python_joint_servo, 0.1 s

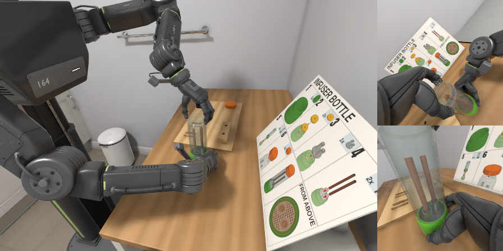R joints 33 6 -33 54 81 -60 -19, 517 41 18, -46 61 -65, 80 60 0, 56, tips 12 3 104, 20 72 105, 6 71 106, -9 36 47, -19 36 42. L joints 101 30 -118 113 50 -56 85, 510 47 182, -2 0 -100, -96 27 2, 58, tips 13 -4 105, 20 -74 106, 6 -75 106, -8 -34 55, -18 -33 50. Torso joints 784. Base. Camera 621 -419 471, -24 80 -55, 97 23 -8
right.servo_j([0.569, 0.107, -0.568, 0.945, 1.411, -1.044, -0.338])
right.gripper.move(0.056)
right.move_thumb(0.012, 0.003, 0.104)
right.move_index(0.020, 0.072, 0.105)
right.move_middle(0.006, 0.071, 0.106)
right.move_ring(-0.009, 0.036, 0.047)
right.move_little(-0.019, 0.036, 0.042)
left.servo_j([1.754, 0.521, -2.055, 1.964, 0.873, -0.978, 1.488])
left.gripper.move(0.058)
left.move_thumb(0.013, -0.004, 0.105)
left.move_index(0.020, -0.074, 0.106)
left.move_middle(0.006, -0.075, 0.106)
left.move_ring(-0.008, -0.034, 0.055)
left.move_little(-0.018, -0.033, 0.050)
torso.move(0.784)
base.move(0.000, 0.000, 0.000)

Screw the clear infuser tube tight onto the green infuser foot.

right.servo_j([0.569, 0.105, -0.567, 0.939, 1.413, -1.043, -0.345])
right.gripper.move(0.041)
right.move_thumb(0.014, 0.037, 0.099)
right.move_index(0.019, 0.055, 0.104)
right.move_middle(0.005, 0.056, 0.103)
right.move_ring(-0.009, 0.036, 0.046)
right.move_little(-0.018, 0.036, 0.042)
left.servo_j([1.764, 0.325, -2.055, 1.880, 0.999, -1.368, 2.067])
left.move_index(0.020, -0.075, 0.106)
left.move_little(-0.017, -0.033, 0.050)
torso.move(0.785)
